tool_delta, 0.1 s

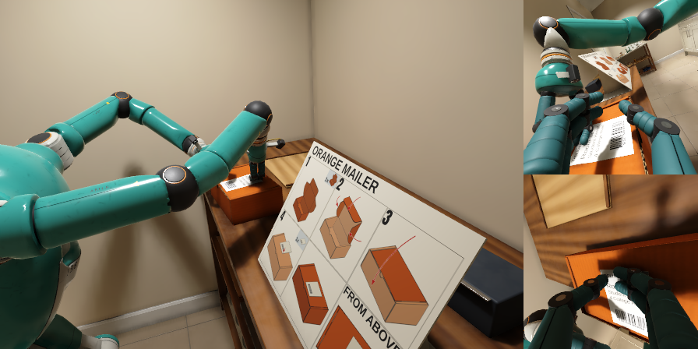R -56 382 985, -13 85 52, 19 53 -82, 7, tips 0 -12 145, 12 12 146, -12 13 147. L -150 346 953, 50 4 -87, -75 53 -40, 21, tips 0 20 146, 12 -18 147, -12 -18 147. Base. Camera 1333, -3 37 93, 100 8 0

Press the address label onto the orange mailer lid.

R503503503500499501521t500500500i500521504m500520505 L515492483500500502529t500515500i500485500m500485500 B500500500
